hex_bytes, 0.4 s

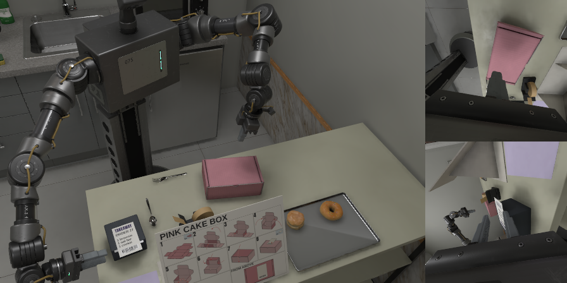R -301 1085 529, 84 28 47, -26 96 -12, 30. L 157 972 975, -21 98 -3, 15 0 -99, 0. Base. Camera 1194, 3 71 70, 100 -5 0

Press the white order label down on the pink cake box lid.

84D879A5E8347F57F6C3C800800800800800800FFF800800800
